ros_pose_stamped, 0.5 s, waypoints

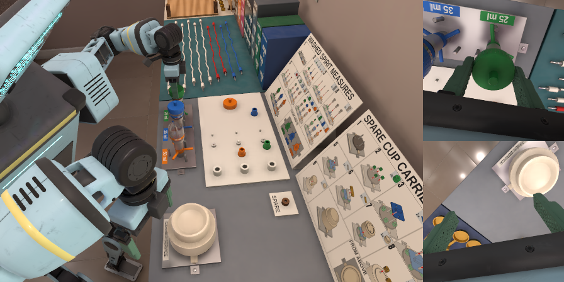R 497 -22 237, 0 0 -100, 0 100 0, 110. L 228 530 121, -1 0 -100, -42 91 0, 56. Base. Camera 737 -219 755, -31 63 -71, 91 41 -4
right_pose: {position: {x: 0.4967, y: -0.0221, z: 0.2369}, orientation: {x: 0.000, y: 1.000, z: 0.000, w: 0.000}}
right_gripper: {position: 0.1100}
left_pose: {position: {x: 0.2275, y: 0.5300, z: 0.1211}, orientation: {x: 0.215, y: -0.977, z: 0.001, w: 0.003}}
left_gripper: {position: 0.0561}
base: {forward: 0.0000, left: 0.0000, turn_left: 0.000}

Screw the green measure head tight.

right_pose: {position: {x: 0.4966, y: -0.0220, z: 0.2372}, orientation: {x: 0.000, y: 1.000, z: 0.000, w: 0.000}}
left_pose: {position: {x: 0.2276, y: 0.5296, z: 0.1219}, orientation: {x: -0.281, y: -0.960, z: 0.001, w: 0.003}}
left_gripper: {position: 0.0452}
base: {forward: 0.0000, left: 0.0001, turn_left: 0.000}
